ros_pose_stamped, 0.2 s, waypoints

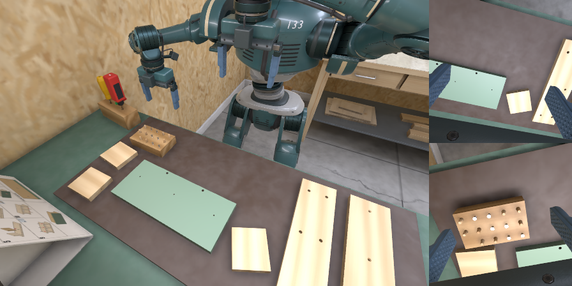R 330 -298 1031, -1 0 -100, -1 100 0, 110. L 354 11 1200, 0 0 -100, 0 100 0, 110. Base. Camera 795 164 1429, -63 -35 -70, -47 88 -2
right_pose: {position: {x: 0.3300, y: -0.2984, z: 1.0313}, orientation: {x: 0.005, y: -1.000, z: -0.002, w: 0.006}}
right_gripper: {position: 0.1100}
left_pose: {position: {x: 0.3537, y: 0.0105, z: 1.2002}, orientation: {x: 0.000, y: -1.000, z: -0.001, w: 0.001}}
left_gripper: {position: 0.1100}
base: {forward: 0.0000, left: 0.0000, turn_left: 0.000}

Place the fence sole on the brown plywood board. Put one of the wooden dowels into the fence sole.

right_pose: {position: {x: 0.3289, y: -0.2977, z: 1.0321}, orientation: {x: 0.000, y: -1.000, z: -0.002, w: 0.005}}
left_pose: {position: {x: 0.3523, y: 0.0114, z: 1.2008}, orientation: {x: 0.001, y: -1.000, z: 0.000, w: 0.000}}
base: {forward: 0.0171, left: -0.0081, turn_left: -0.018}
